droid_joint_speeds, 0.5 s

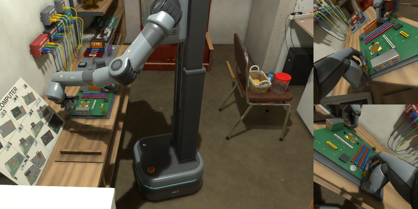R joints -10 20 -62 108 -36 -78 82, 342 -36 31, 0 0 -100, 96 -27 0, 5, tips 15 31 107, 25 61 109, 6 44 64, -13 41 58. L joints 43 35 -58 69 95 -58 -73, 560 104 29, 1 -1 -100, 9 100 0, 6, tips 18 -31 107, 25 -63 109, 6 -44 64, -13 -42 57. Torso joints 762. Base. Camera 365 1248 872, -18 -78 -60, -97 23 0

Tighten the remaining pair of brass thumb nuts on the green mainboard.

[-0.05, -0.24, 0.06, -0.15, -0.14, -0.25, 0.27, 1.00, 0.000, 0.000, 0.000, 0.000, 0.000, 0.000, 0.000, 0.002, -0.001, 0.000, 0.000, 0.000, 0.15, -0.21, 0.00, -0.39, 0.10, -0.36, -0.53, 1.00, 0.000, 0.000, 0.000, 0.000, 0.000, 0.000, 0.000, -0.002, -0.001, 0.000, 0.000, 0.000, 0.000, 0.000, 0.000, 0.000]
